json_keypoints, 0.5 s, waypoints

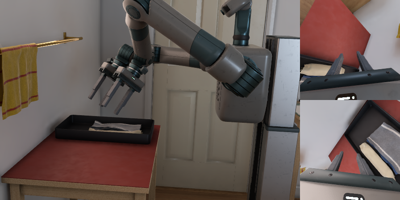R 663 -43 182, 47 37 -80, -63 -50 -60, 55. L 569 79 184, 47 37 -80, 63 50 60, 55. Base. Camera 275 1408 539, 10 -97 -23, -99 -11 3
{"right": {"points": [606.3, -87.0, 278.9, 686.1, -24.1, 204.8, 639.0, -61.8, 160.1]}, "left": {"points": [512.8, 34.4, 280.0, 592.2, 97.9, 206.1, 545.2, 60.3, 161.4]}, "base": [0.0, 0.0, 0.000]}

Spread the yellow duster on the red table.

{"right": {"points": [574.0, 32.4, 265.1, 694.7, 63.8, 249.6, 664.6, 56.1, 181.2]}, "left": {"points": [535.9, 182.1, 267.8, 656.4, 214.1, 251.7, 626.0, 206.1, 183.5]}, "base": [0.0, -0.1, 0.000]}
